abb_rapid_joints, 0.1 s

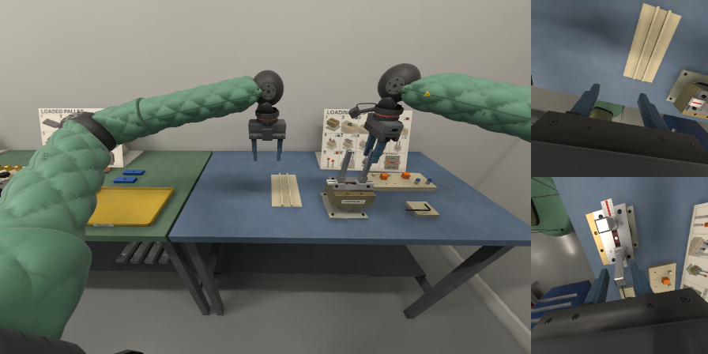R joints 102 48 -87 110 -79 99 141, 719 -198 227, 0 -1 -100, 98 21 0, 38. L joints 95 44 -79 117 99 -101 87, 665 135 212, 0 0 -100, 23 -97 0, 68. Torso joints 581. Base. Camera 149 19 506, 79 19 -58, 23 -97 0
T_ROB_R: MoveAbsJ [101.5,47.8,-86.5,110.0,-79.3,99.0,141.3], vmax, fine, tool0;
T_ROB_R: g_MoveTo 38.3;
T_ROB_L: MoveAbsJ [95.0,44.2,-79.0,116.6,99.4,-101.3,87.0], vmax, fine, tool0;
T_ROB_L: g_MoveTo 67.8;
Set_torso [580.8];
Set_base [0.0,0.0,0.0];

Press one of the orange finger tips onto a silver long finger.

T_ROB_R: MoveAbsJ [103.0,47.3,-85.5,108.8,-77.8,100.8,141.0], vmax, fine, tool0;
